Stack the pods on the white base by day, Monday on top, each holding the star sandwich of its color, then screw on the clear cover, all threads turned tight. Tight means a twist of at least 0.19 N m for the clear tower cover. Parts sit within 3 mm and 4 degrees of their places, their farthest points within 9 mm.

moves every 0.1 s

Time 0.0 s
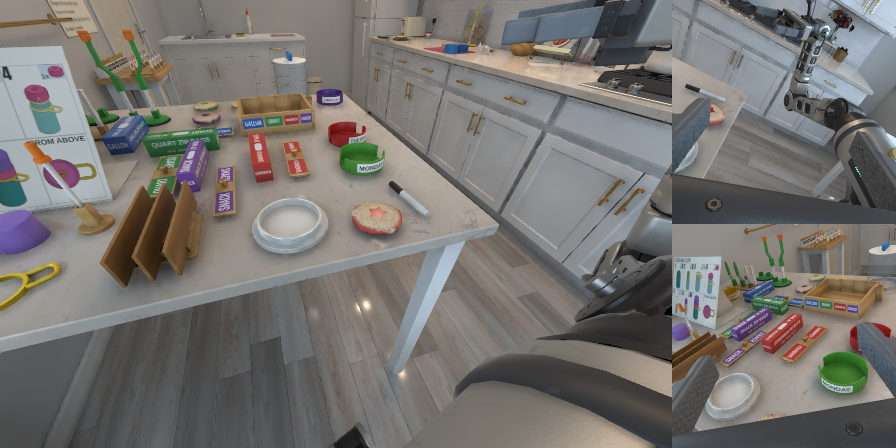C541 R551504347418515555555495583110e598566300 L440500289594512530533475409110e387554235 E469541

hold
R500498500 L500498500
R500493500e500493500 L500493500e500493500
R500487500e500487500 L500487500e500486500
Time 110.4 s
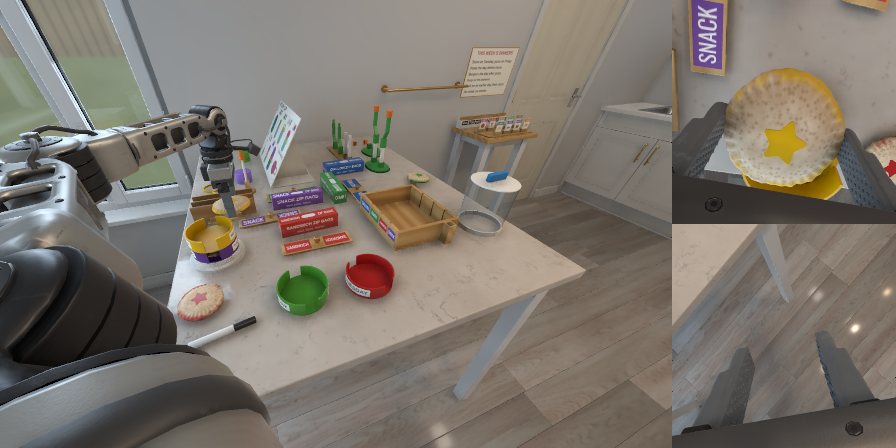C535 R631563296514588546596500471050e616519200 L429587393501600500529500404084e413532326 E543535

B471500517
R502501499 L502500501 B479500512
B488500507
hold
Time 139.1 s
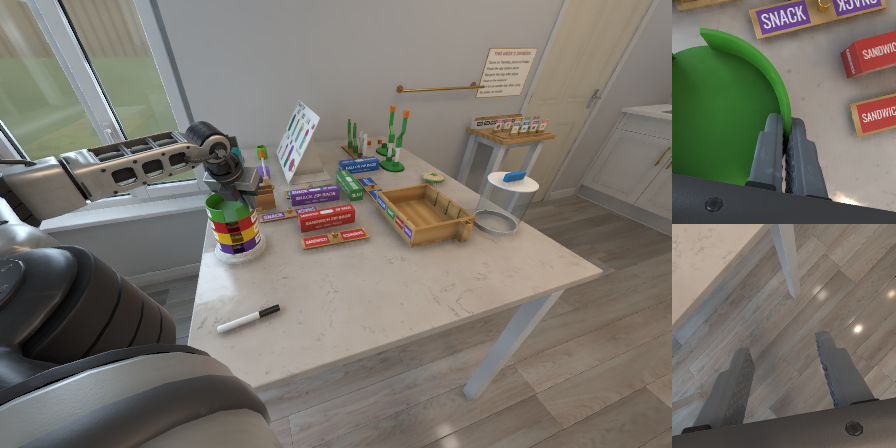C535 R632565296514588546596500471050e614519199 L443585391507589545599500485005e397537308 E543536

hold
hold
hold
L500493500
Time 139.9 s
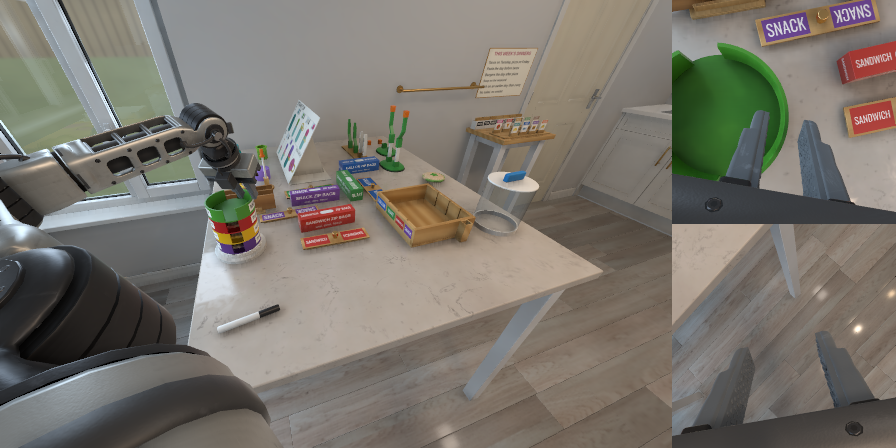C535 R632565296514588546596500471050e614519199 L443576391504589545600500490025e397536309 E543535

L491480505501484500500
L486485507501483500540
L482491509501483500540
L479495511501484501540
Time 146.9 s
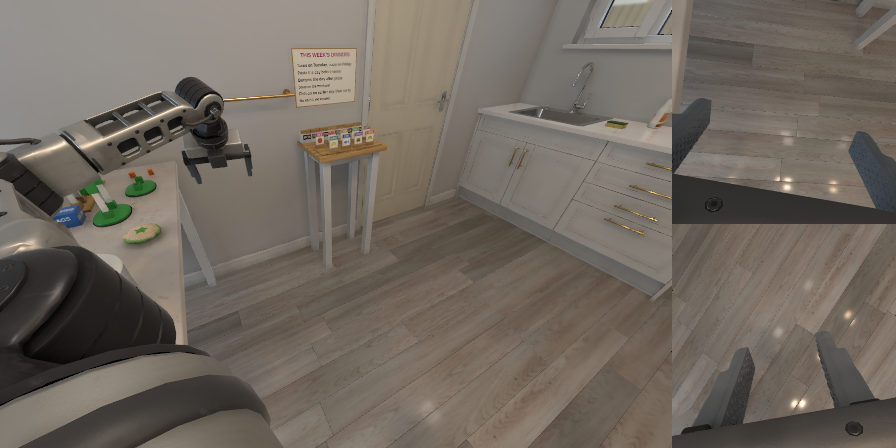C535 R631565296514588546596500471050e614519199 L428567398482588545593500538110e400534313 E543535

B576505570
B576505570
B575504569
B574505568
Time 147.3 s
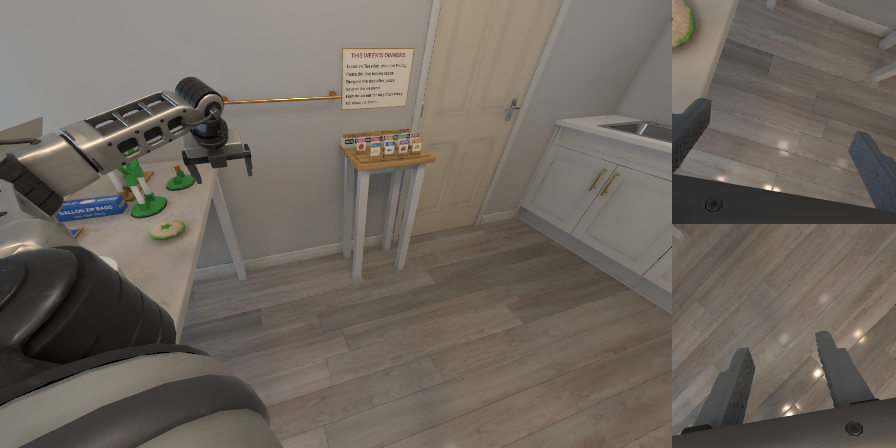C535 R631565296514588546596500471050e617519206 L428567398482588545593500538110e401534314 E543535

B573505567
B571505566
B569504565
B567504563
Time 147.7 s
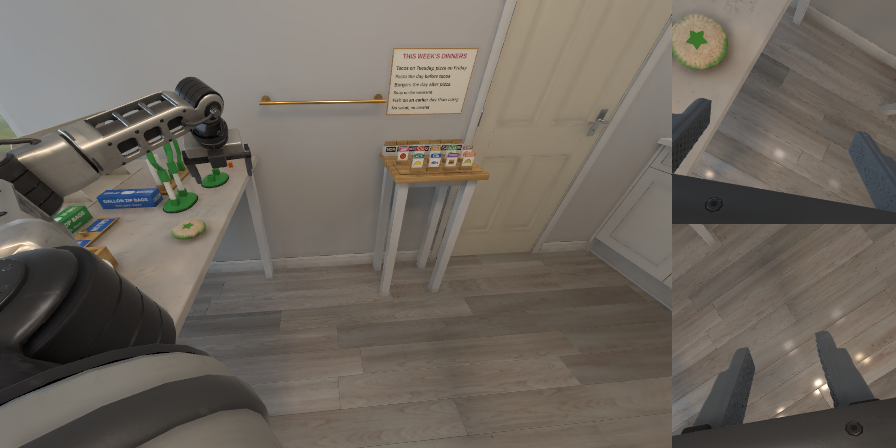C535 R631565296513588546596500471050e614519199 L428567398482588545593500538110e400534313 E543536

B565503560
B562503557
L500500500 B559503554
B556503552
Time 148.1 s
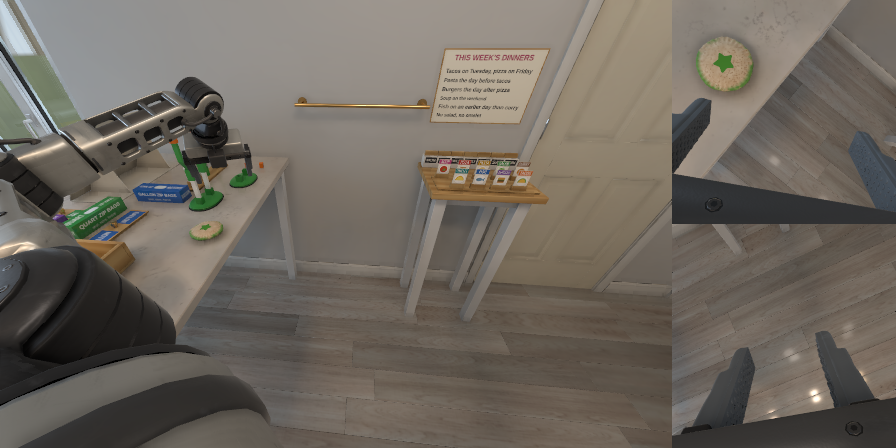C535 R631565296513588546596500471050e614519199 L428567398482588545593500538110e400534313 E543536

B552502548
L500500500 B548502545
B544502541
L500500500 B540501537
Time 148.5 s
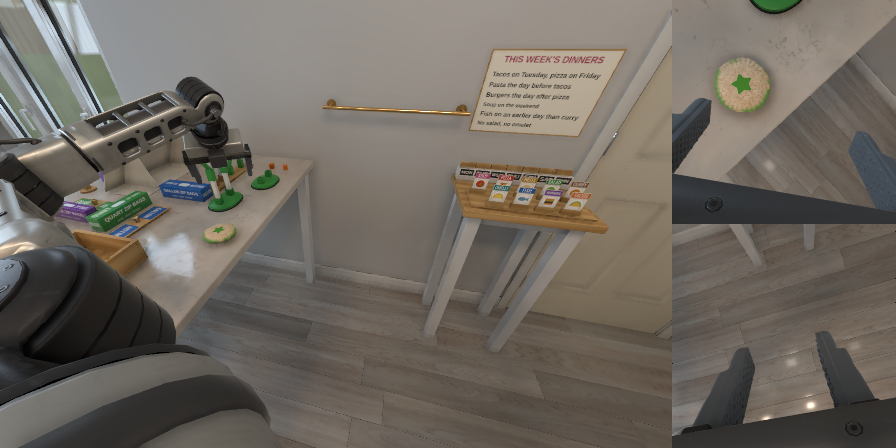C535 R631565296514588546596500471050e614519199 L428567398482588545593500538110e400534313 E543536

B536501533
B532501529
R500500499 B527500524
L500500500 B521500520
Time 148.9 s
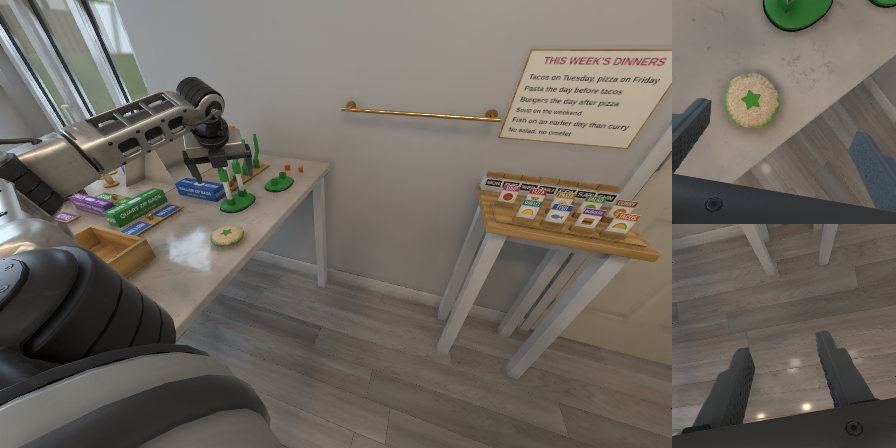C535 R631565296514588546596500471050e614519199 L428567398482588545593500538110e401534313 E543536

B516500516
R500499498 B512500511
L500500500 B507500506
hold
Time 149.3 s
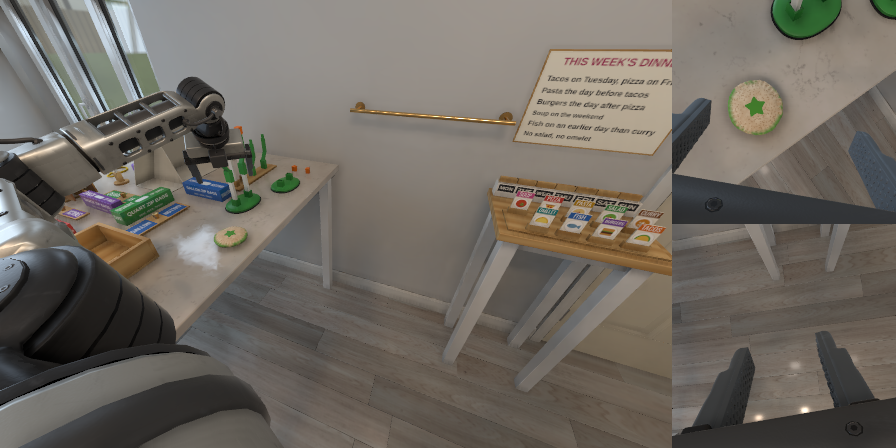C535 R632565296514588546596500471050e615519199 L428567398482588545593500538110e401534313 E543536

hold
hold
E488500
E462500
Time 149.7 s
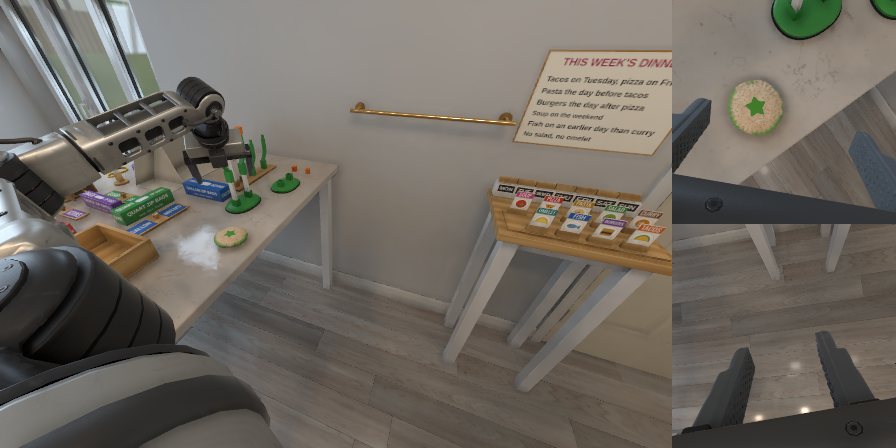C535 R631565297513588546596500472050e615519200 L427567397481588545592500538110e400534313 E543535

E429500
E396500
E372500
E359500
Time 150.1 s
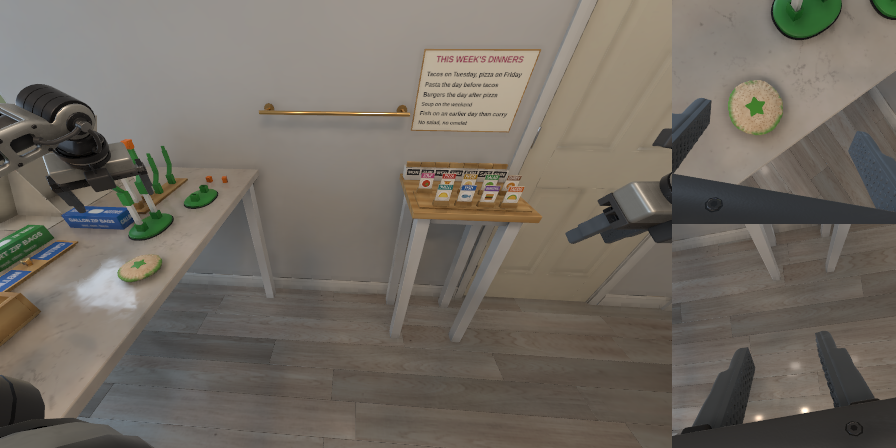C535 R597565341495588548600500509050e617519244 L370567359466588535572500570110e376534271 E521536

E360500
E374500
E401500
E437500
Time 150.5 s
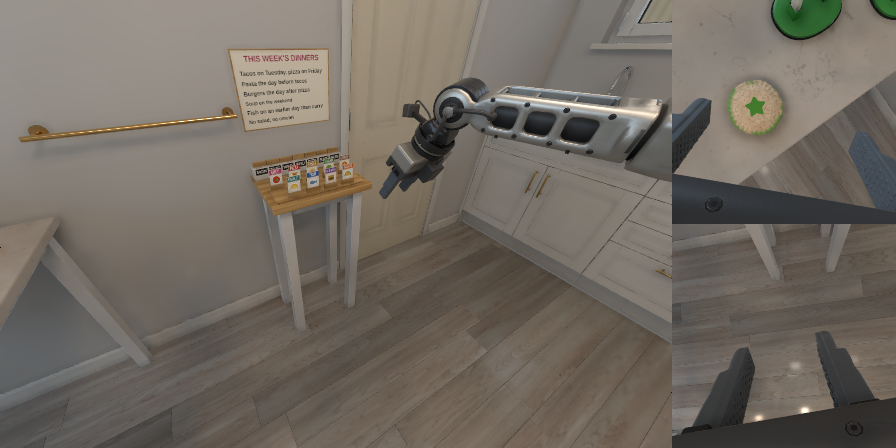C535 R523565375471588538580500560050e591519304 L320567271453588512524500597110e372534199 E489536

hold
hold
hold
hold
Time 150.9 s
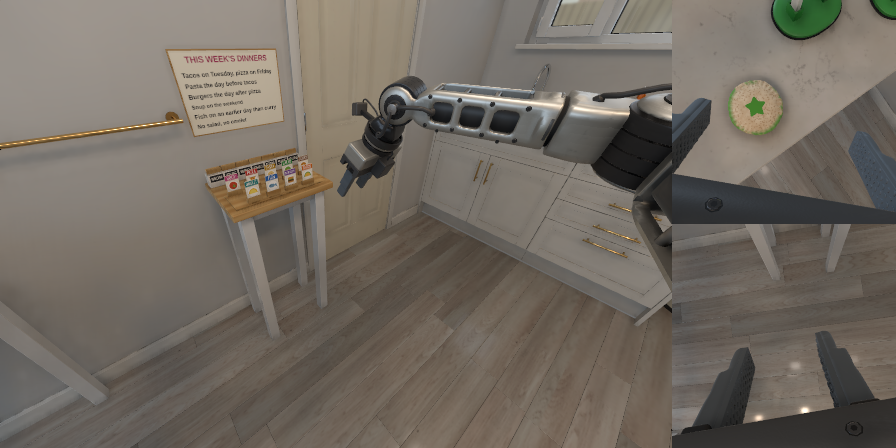C535 R506565377467588535573500569050e582519314 L317567251452588506513500599110e376534186 E483536

hold
hold
L499508498500496497500
L498517497500492494500
L497525496499488491500
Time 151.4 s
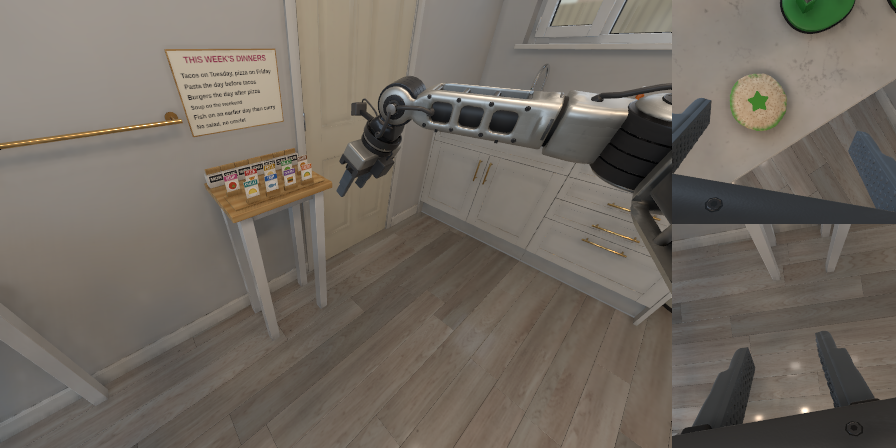C535 R506565377467588535573500569050e582519314 L316572250457590503506500600110e376534187 E483536

L496528495499486490500
L496530495500486489500
L496530495501486490500
L497530495502485490500
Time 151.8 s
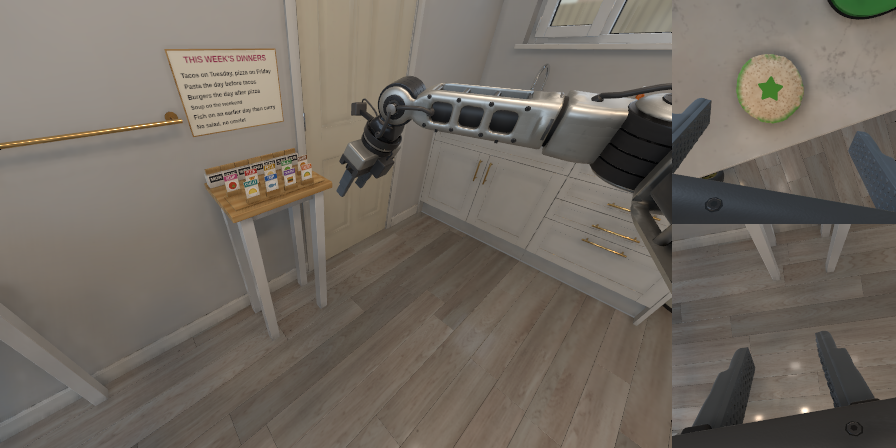C535 R506565377467588535573500569050e582519314 L314585248472596495484500599110e374533193 E483536

L497529495503485490500
L496529496503485489500
L496529496503486489500
L496529497504486490500
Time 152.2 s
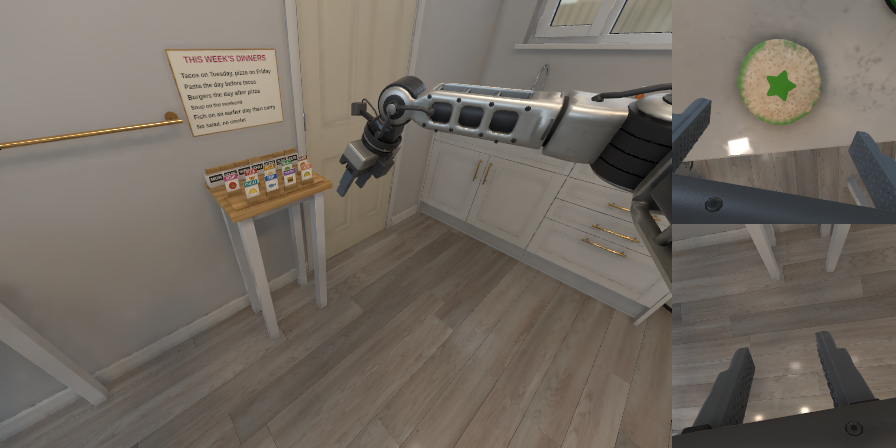C535 R506565377467588535573500569050e582519314 L313596247487599495465500594110e372534200 E483536

L497528497504486491500
L497523498504488493500
L498517498503491495500
L499509499502495497500
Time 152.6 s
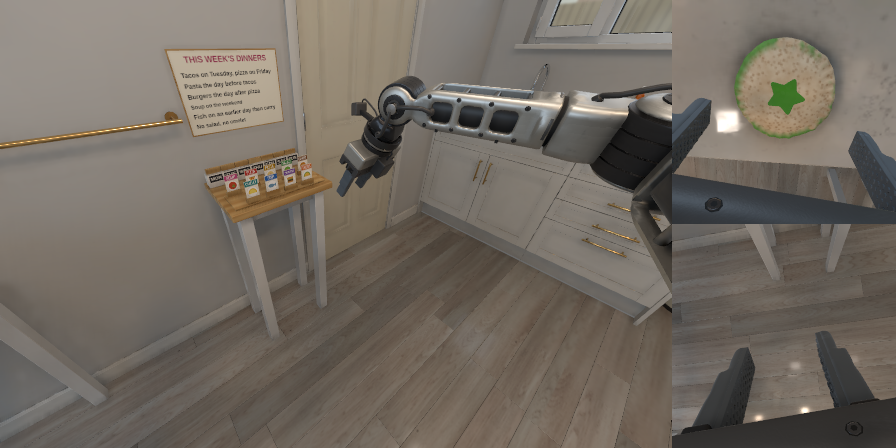C535 R506565377467588535573500569050e582519314 L312607245499600500448500585110e371536207 E483536

L499503500
hold
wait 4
L500500499
hold
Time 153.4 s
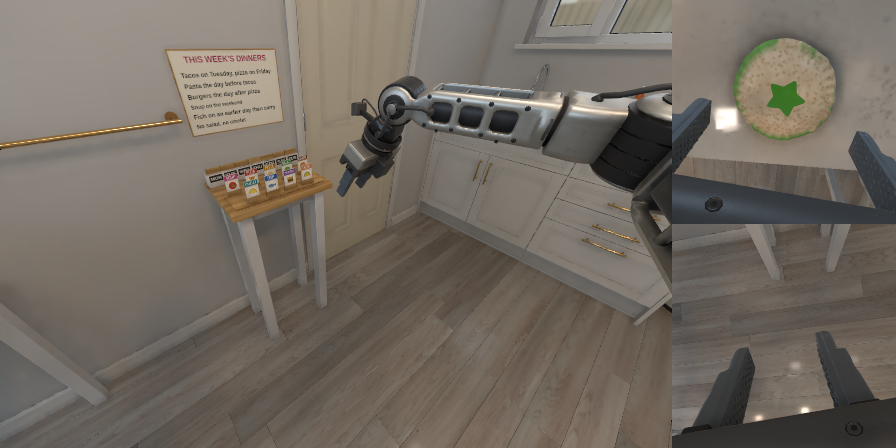C535 R506565377467588535573500569050e582519314 L311607245500600500448500585110e371536207 E483536

hold
hold
L497510497
L494520494
L495523495499501499500
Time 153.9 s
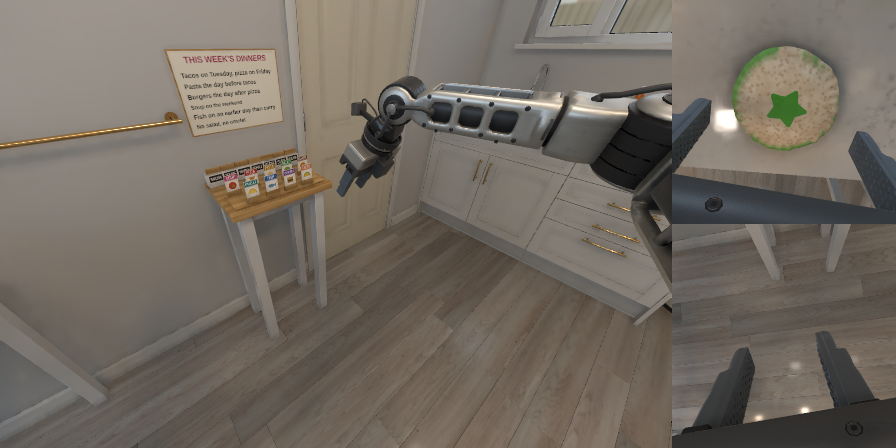C535 R506565377467588535572500569050e582519314 L310611244500600500448500585110e371537209 E483536

L498521498
L500519500
L500517500
L499511500
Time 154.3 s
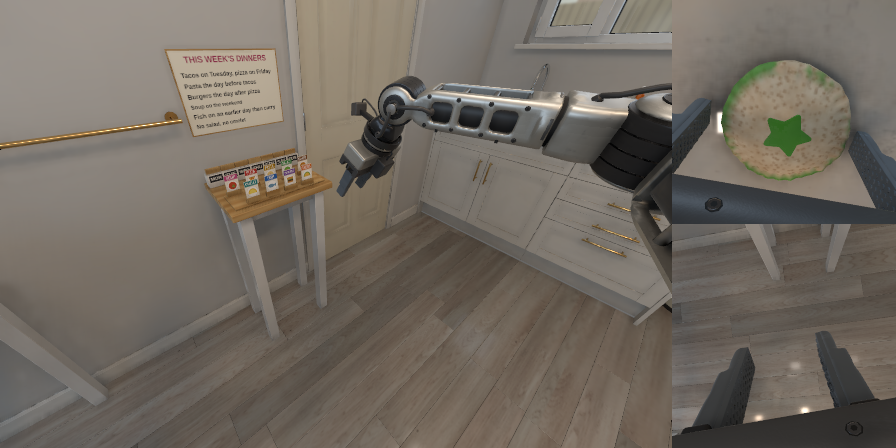C535 R506565377467588535572500569050e582519314 L310619243501600499448501586110e371541214 E483536

L500504500
hold
hold
hold
L500500500500500500475
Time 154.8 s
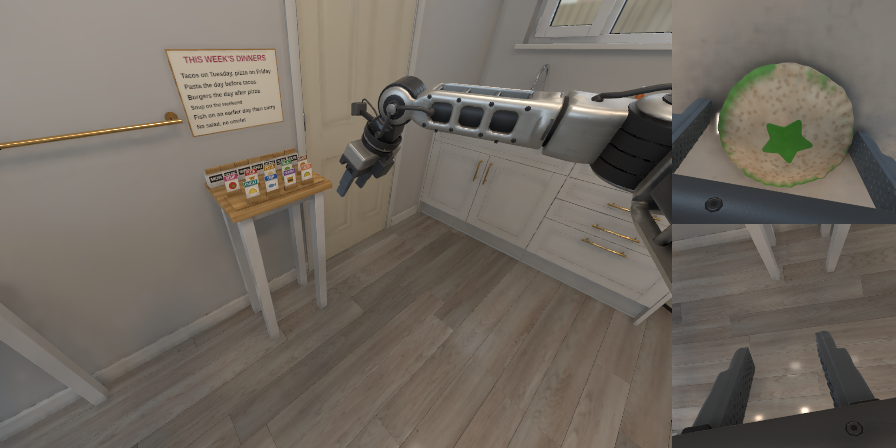C535 R506565377467588535573500569050e582519314 L310620243500600499448501586110e371542215 E483536

hold
hold
hold
hold
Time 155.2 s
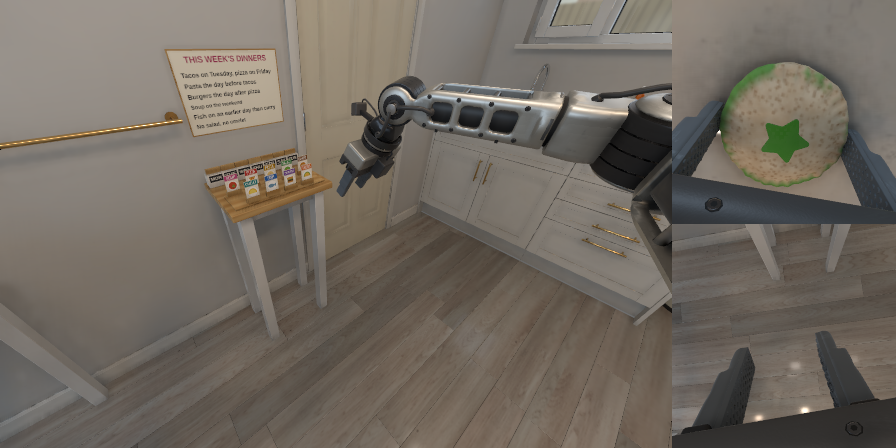C535 R506565377467588535573500569050e582519314 L310620244500600500448501586091e371542214 E483536

hold
hold
hold
hold
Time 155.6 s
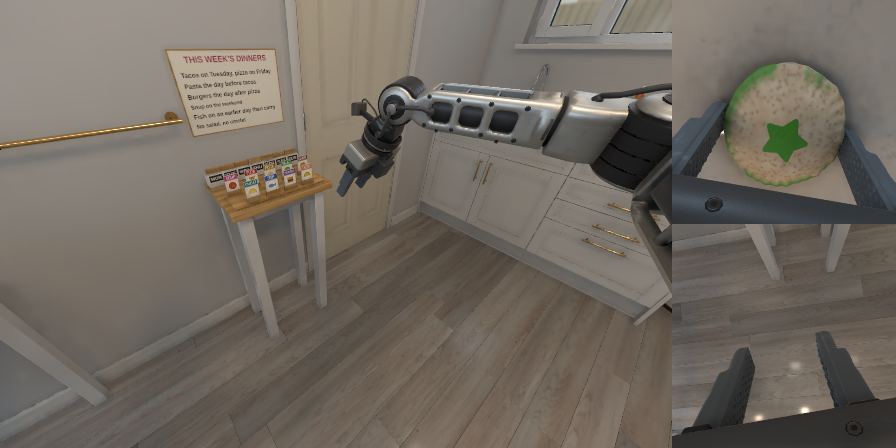C535 R506565377467588535573500569050e582519314 L310620243500600500448501586087e371542214 E483536

L500486501
L501471503500499500500
L505459508501498500500
L510454513501498500500
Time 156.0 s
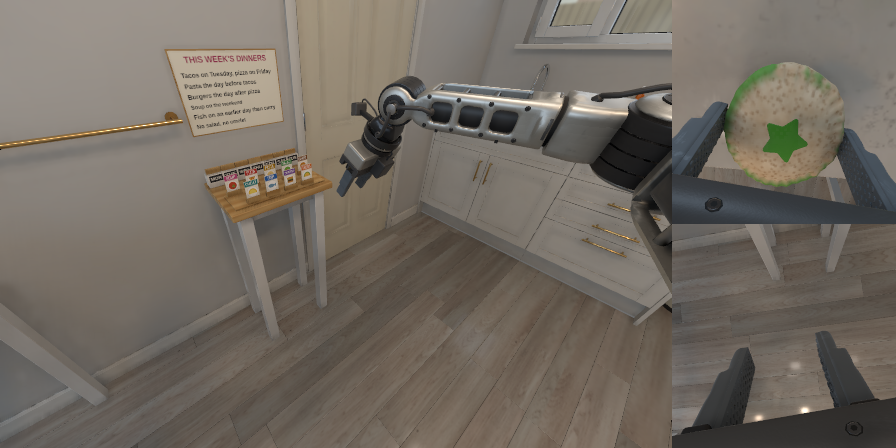C535 R506565377467588535573500569050e582519314 L311607246500600500447500585086e371537210 E483536

L512452518500497500500
L514454521500497500500
L515455522500498500497
L515455522500498500496
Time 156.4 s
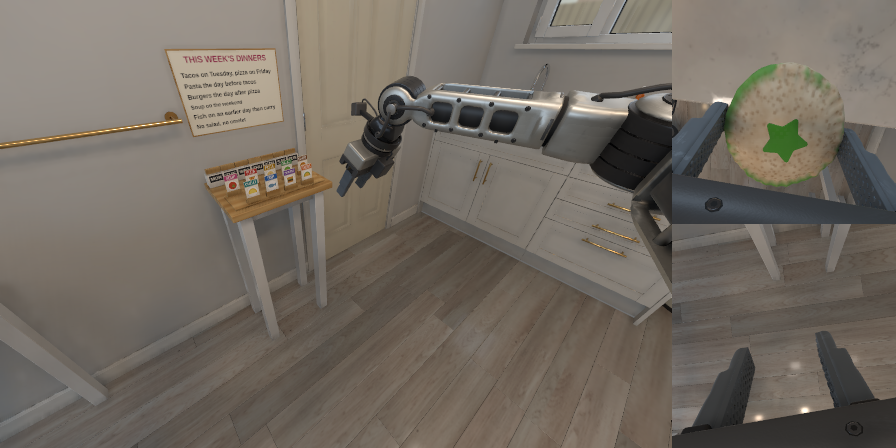C535 R506565377467588535573500569050e582519314 L317587255500600500444500583085e371533206 E483536

L515455523500497500508e500489509
L515455523500497500500e500487512
L515456522500498500508
L514457521500498500500
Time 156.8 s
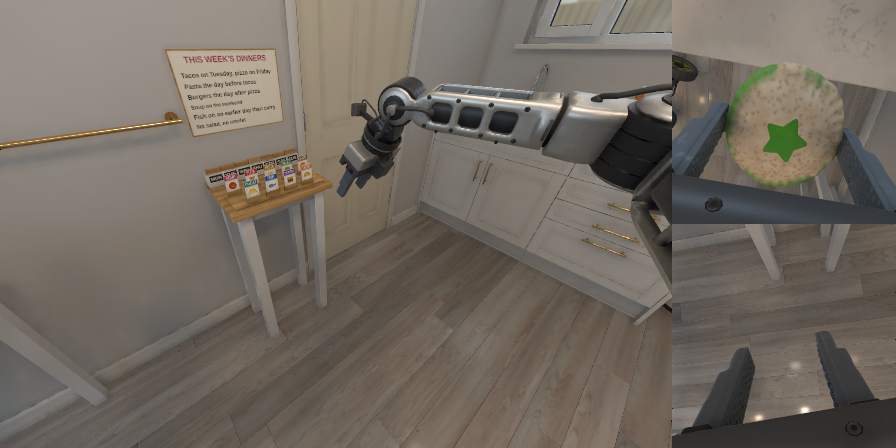C535 R506565377467588535573500569050e582520314 L323568264499600500441499580084e371528210 E483536

L512464518500498500500
L509473514
L505485508500499500500
hold
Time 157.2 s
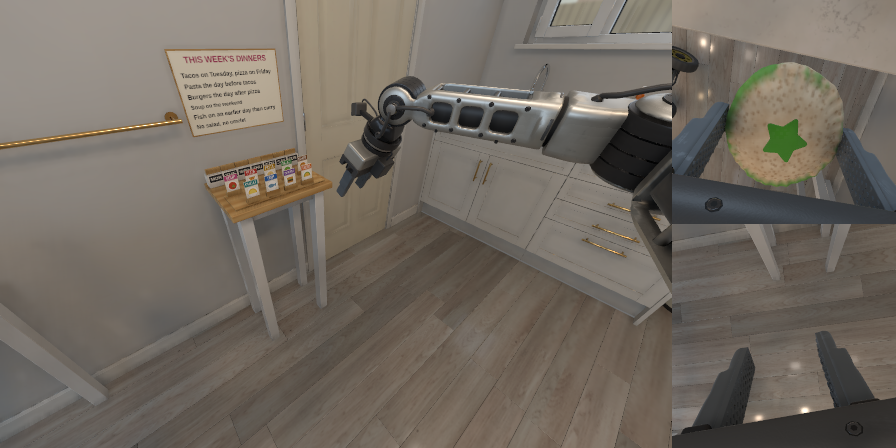C535 R506565377467588535573500569050e582519314 L327558269499600500439499579084e371525216 E483536

hold
hold
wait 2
B498500498
B493500493
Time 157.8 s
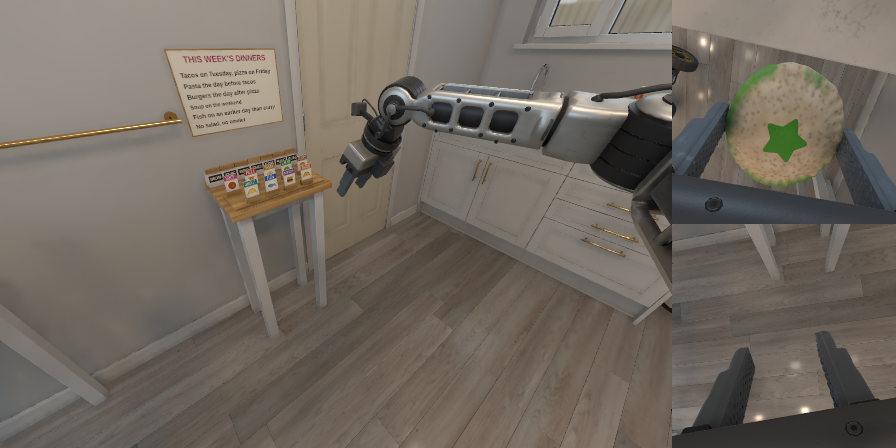C535 R506565377467588535573500569050e582519314 L327558269499600500439499579084e371525216 E483536

B487500488
B480500483
B475501478
R501500499 B470501472
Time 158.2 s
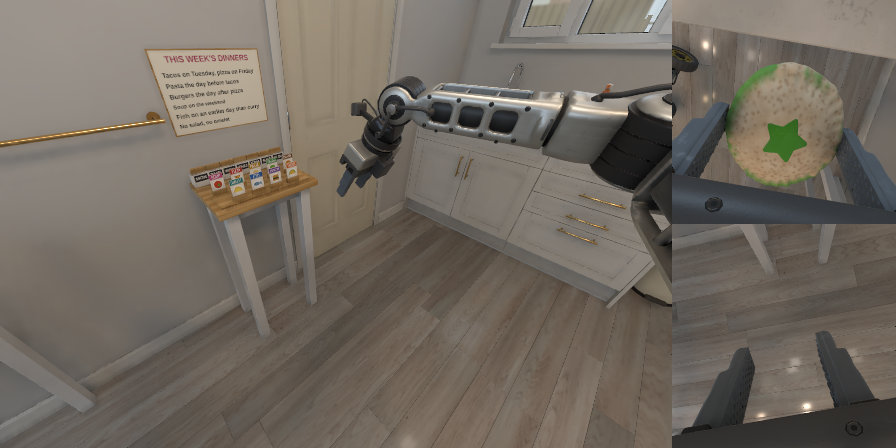C535 R506565377467588535572500569050e580520316 L327558269499600500439499579084e371525216 E483536

L500500500 B465501468
R501500500 B460501464
L501499500 B456502459
R501499499 B451502455
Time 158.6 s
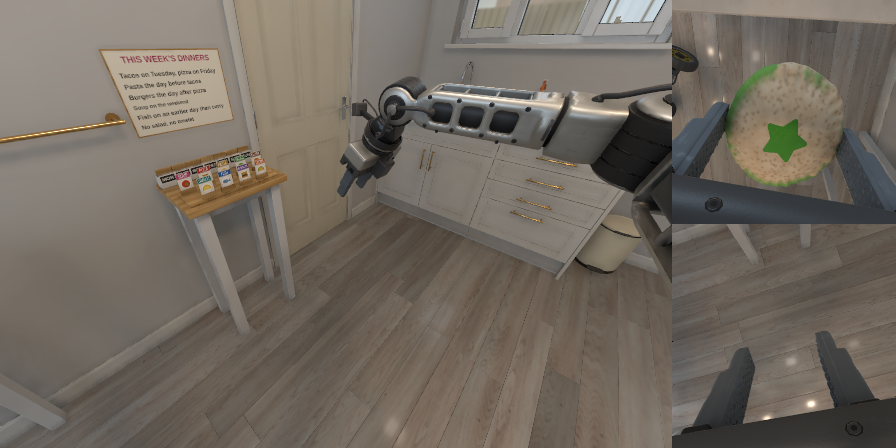C535 R507565377467588535572500569050e580520318 L327558269499600500439499579084e370525216 E483536

B447502452
B443503448
B440503445
L500500500 B437503442
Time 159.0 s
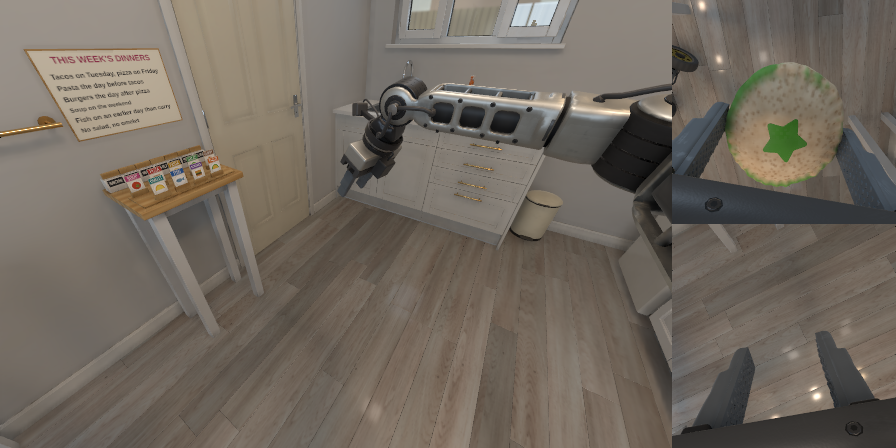C535 R507565377467588535572500569050e579520319 L327558269499600500439499579084e370525216 E483536

B434504439
B431504437
B429504435
B427504434
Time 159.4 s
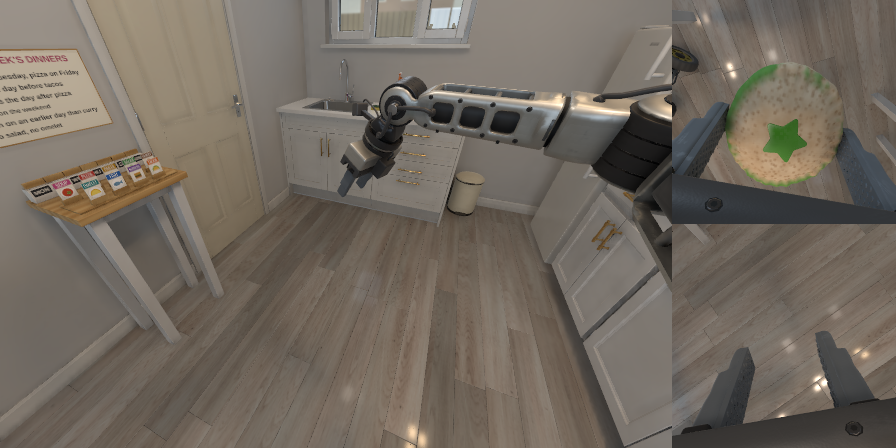C535 R507565377467588535572500569050e578520320 L327558269499600500439499579084e370525216 E483536

B426505432
L500500500 B426505431
B425505431
R500500500 B425505432
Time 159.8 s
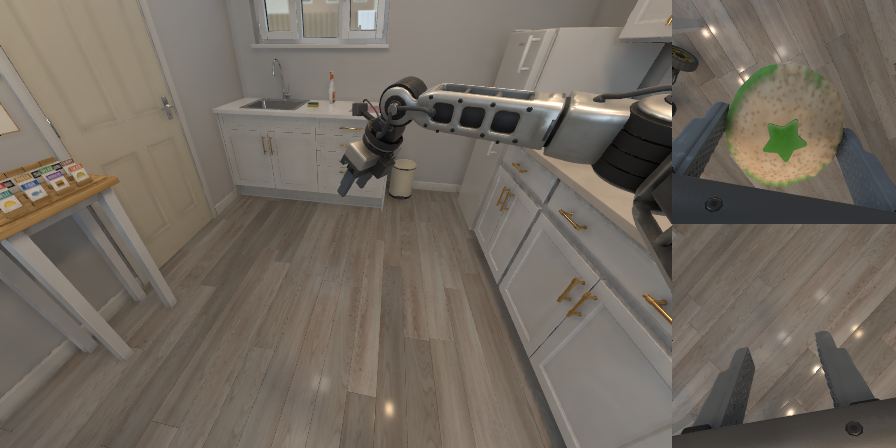C535 R507565377467588535572500569050e578520320 L327558270499600500439499579084e370525216 E483536

B425505432
B427505432
L499500500 B428504433
B430504435
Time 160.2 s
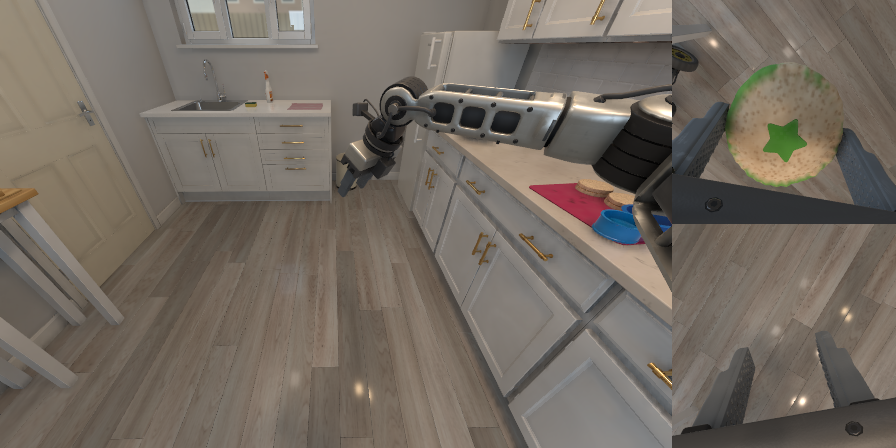C535 R507565377467588535572500569050e579520319 L327558270499600500439499579084e370525216 E483536

B431504438
B434504440
B437503442
B440503445
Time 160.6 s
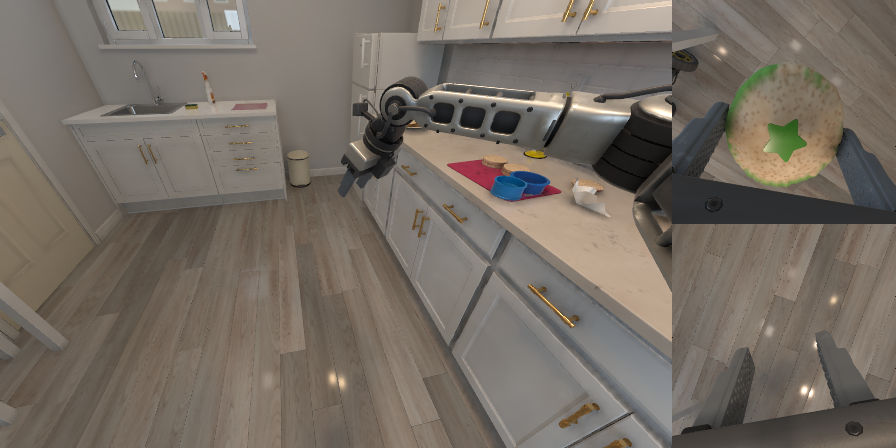C535 R507565377467588535572500569050e579520319 L327558270499600500439499579084e370525217 E483536

B443503448
R499500500 B447502452
B452502456
L499500500 B457502460
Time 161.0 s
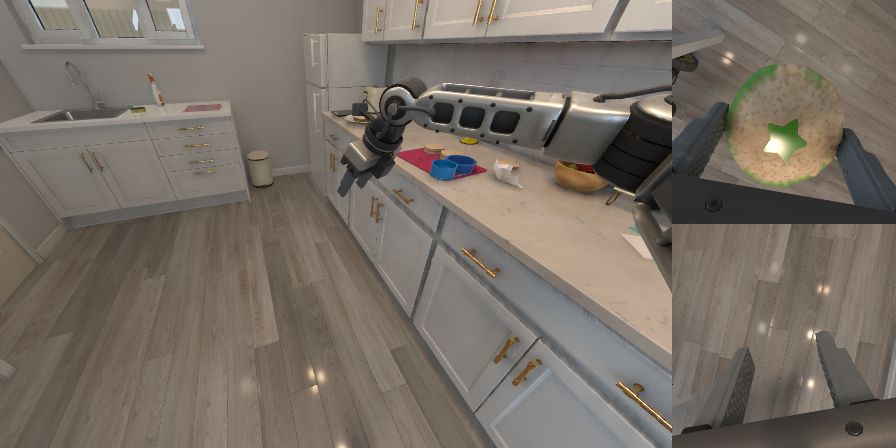C535 R507565377467588535572500569050e582520314 L327558270499600500439499579084e371525216 E483536

B461501464
B466501468
R499500500 L500500500 B471501473
B476500478
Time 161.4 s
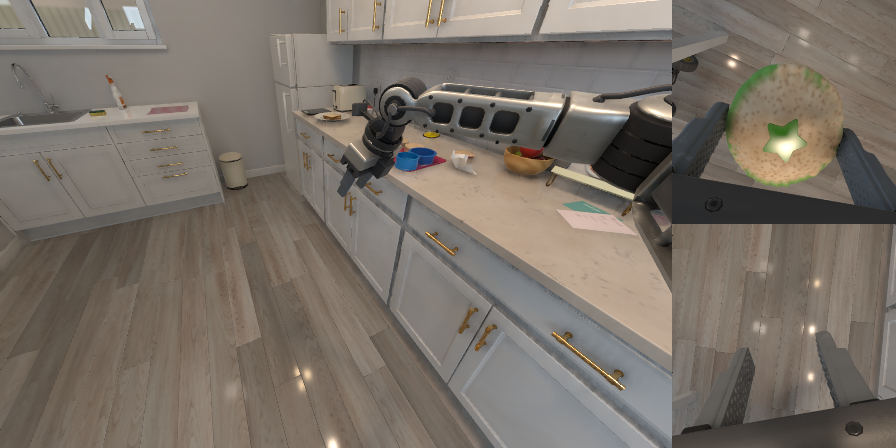C535 R507565377467588535572500569050e581520316 L327558269499600501439499579084e371525216 E483536

L499501500 B481500483
R499500501 L500500499 B487500488
B493500493
hold
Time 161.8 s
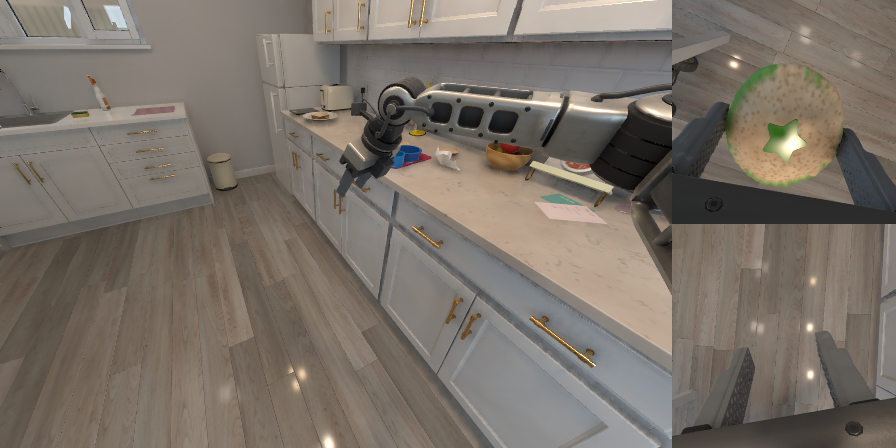C535 R506565377467588535573500569050e582520315 L327558269499600501439499579084e371525216 E483536

hold
R500501500
hold
hold
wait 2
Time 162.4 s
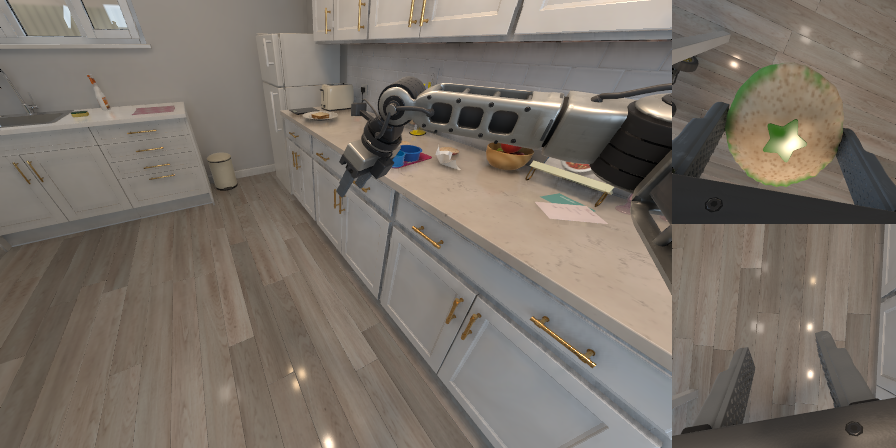C535 R506565377467588535573500569050e582520314 L327558269499600500439499579084e371525216 E483536

B497500504
B490500512
B480500521
R499498498 L500499497 B470499531
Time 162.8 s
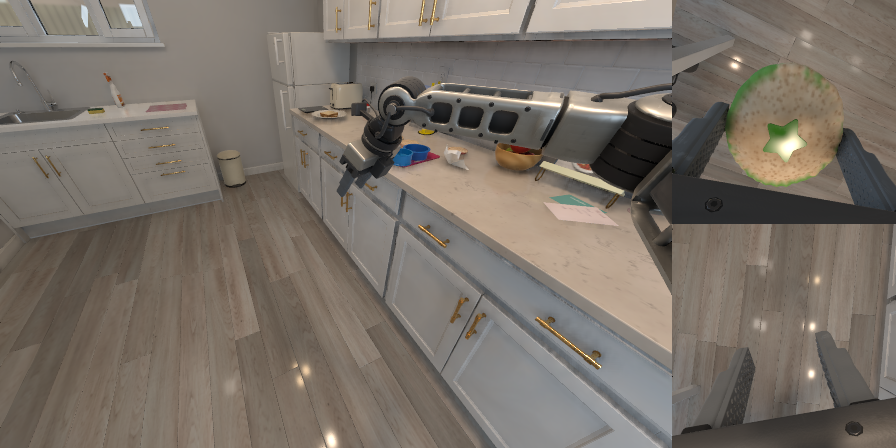C535 R506565377467588534573500569050e583520314 L327558269499600500439500579084e371525218 E483536

L500499496 B462499540
B455498549
B448497556
R499499499 B442496563
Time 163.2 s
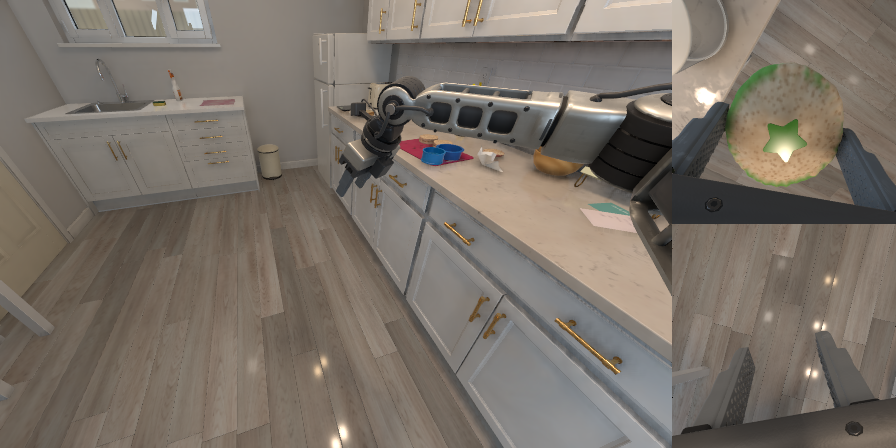C535 R506565377467588534573500569050e583519315 L327558269499600500439499579084e370525221 E483536

L500499498 B438496568
B434496572
B431496574
B430495576
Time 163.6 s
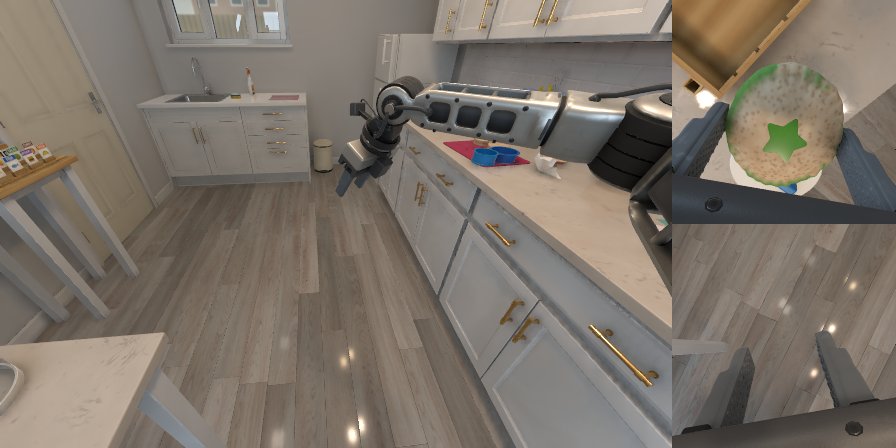C535 R506565377467588535573500569050e583519316 L326558268500600501439499579084e370525223 E483536

L501499499 B430494577
B431495576
B432495574
B436496570
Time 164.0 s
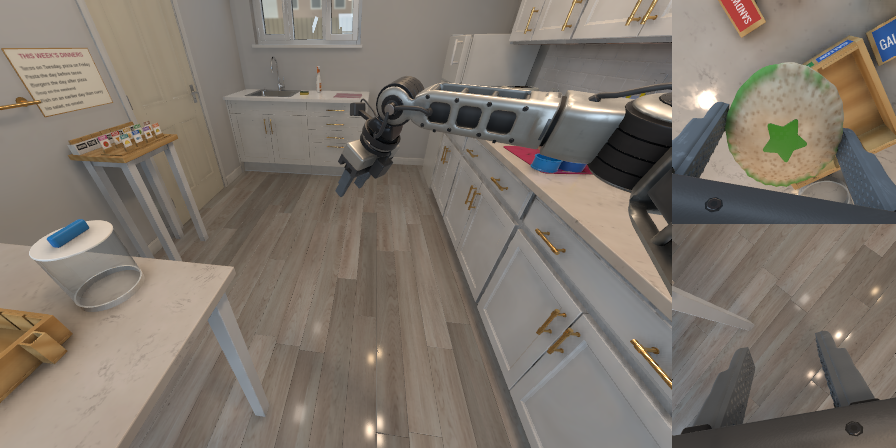C535 R506565377467588535573500569050e583519316 L326558268500600501439499579084e370525222 E483536

B440496565
R501501501 B446497559
L501500502 B452498553
B459498545
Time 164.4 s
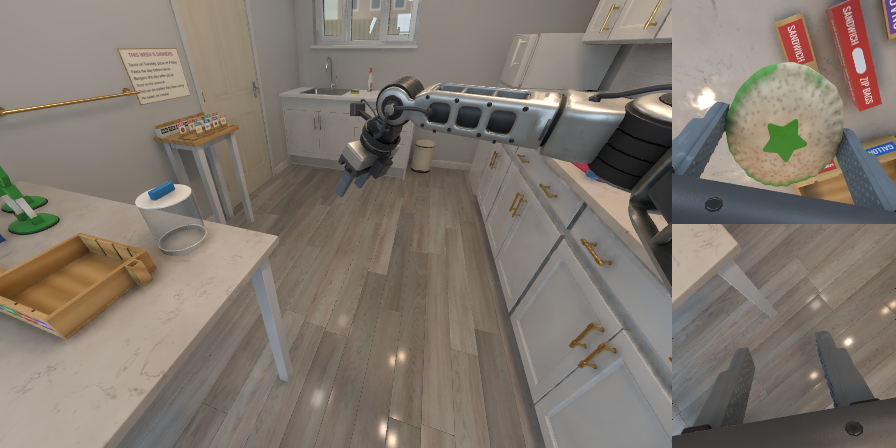C535 R506565377467588535573500569050e582520315 L326558268499600501439499579084e370525220 E483536

L500500502 B467499536
R501501501 B475499527
L501500503 B484500517
R502501501 B493500507
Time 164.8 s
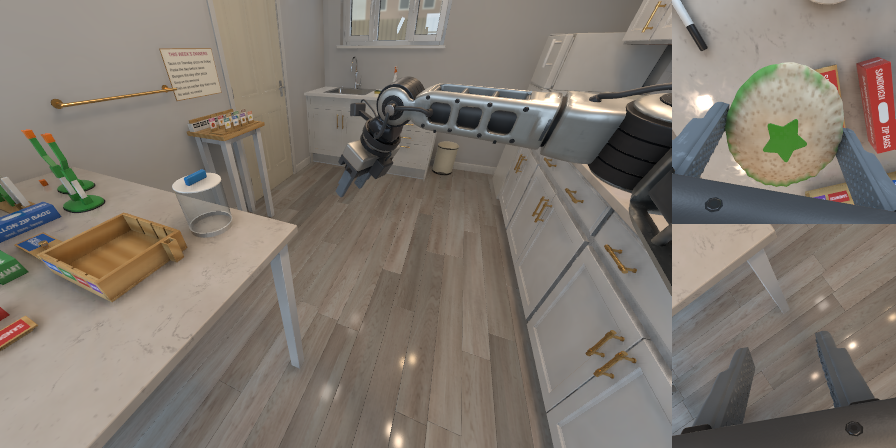C535 R506565377467588535573500569050e582520315 L327558269499600501439499579084e371525217 E483536

hold
L500500502
L500500501
hold
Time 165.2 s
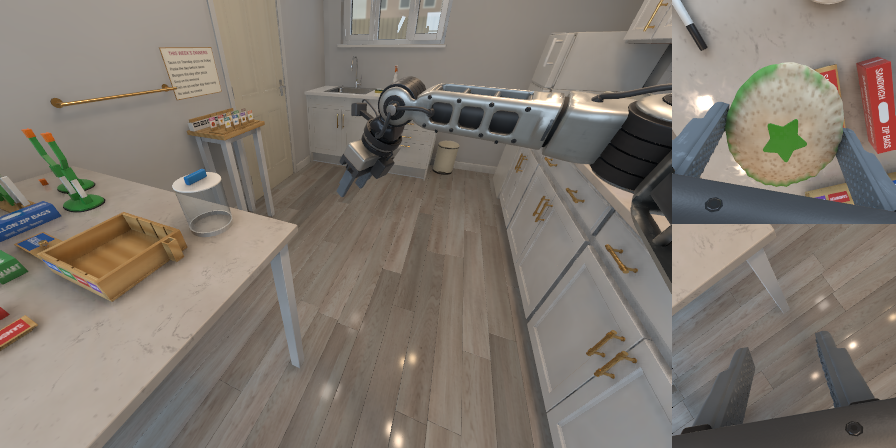C535 R506565377467588535573500569050e582520314 L327558269499600500439499579084e371525216 E483536

hold
hold
hold
B506500505
B516500515
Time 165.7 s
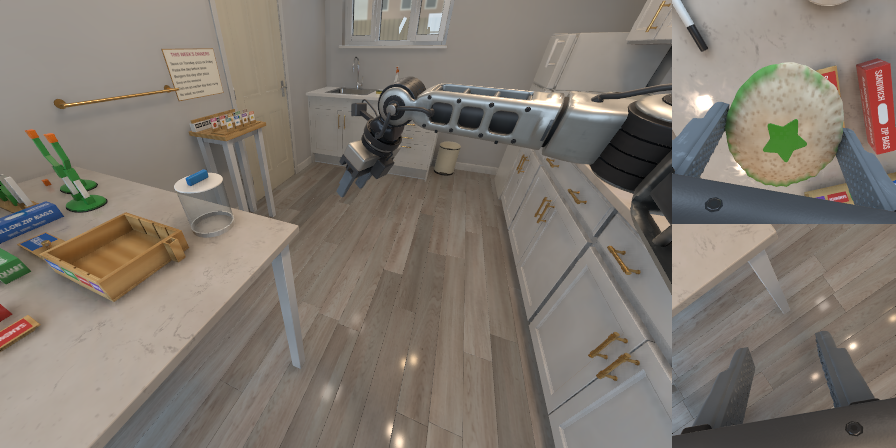C535 R506564377467588535572500569050e582520314 L327558269499600501439499579084e371525216 E483535

B528501528
R498502502 L498501501 B539501539
R498501501 B549502548
B557503556
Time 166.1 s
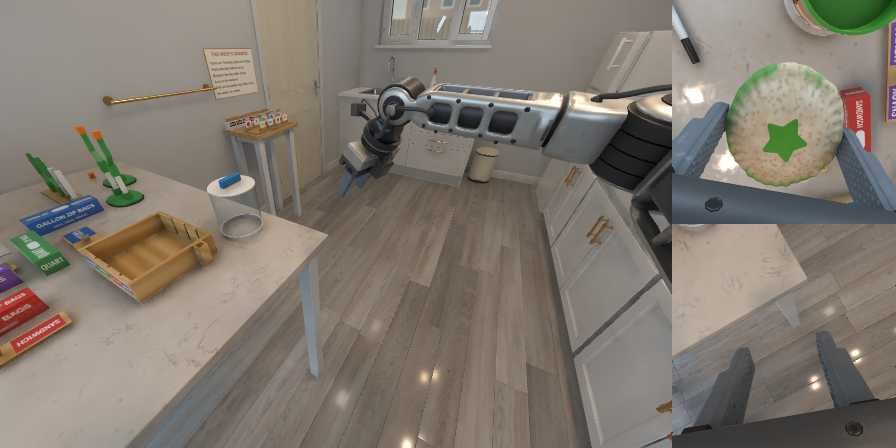C535 R506565377467588535572500569050e584520310 L326558269499600501439499579084e372525216 E483536

R499501501 B562504561
R498500501 L499502500 B565504564
B566504565
L500500499 B565504564
